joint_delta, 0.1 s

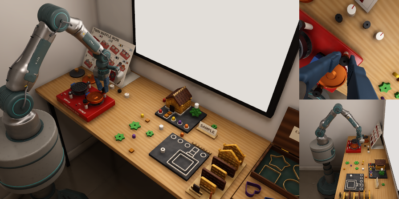R joints -7 38 108 1 34 159, 553 70 101, 0 1 -100, 46 -89 -1, 24. Torso joints 271. Base. Camera -185 -1105 1139, 53 56 -63, 73 -68 0

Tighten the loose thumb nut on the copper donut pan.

R503499498494507582515 B500500500
